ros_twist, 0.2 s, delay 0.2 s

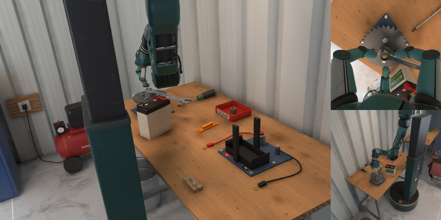R 106 454 125, 1 1 -100, 46 -89 -1, 46, tips 0 -31 136, 27 16 136, -27 15 136. Base. Camera -140 -801 573, 21 89 -41, 95 -28 -11

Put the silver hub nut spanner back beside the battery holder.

twist: {linear: {x: -0.011, y: -0.013, z: -0.032}, angular: {x: -0.07, y: 0.02, z: 0.20}}
gripper: {position: 0.046}
thumb: {thumb_x: 0.000, thumb_y: 0.000, thumb_z: 0.000}
index: {index_x: 0.000, index_y: 0.000, index_z: 0.000}
middle: {middle_x: 0.000, middle_y: 0.000, middle_z: 0.000}
cmd_vel: {linear: {x: 0.000, y: 0.000}, angular: {z: 0.00}}
